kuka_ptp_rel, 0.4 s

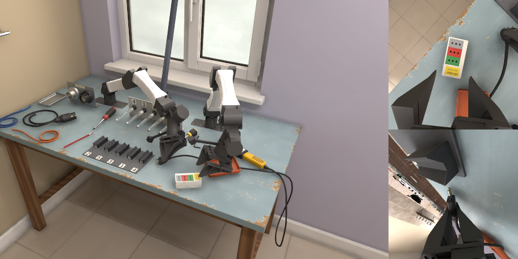R joints 64 64 47 21 122 -36, 443 220 25, 75 33 -57, -65 23 -73, 14. L joints -26 34 78 64 68 92, 495 397 73, 22 -32 -92, -88 -47 -5, 72. Camera 1415 703 853, -80 -29 -53, -36 93 3

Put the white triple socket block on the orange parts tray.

R: GRIP(3.6)
L: PTP_REL {A1 0.44, A2 0.67, A3 -0.66, A4 -0.32, A5 -0.93, A6 0.30}
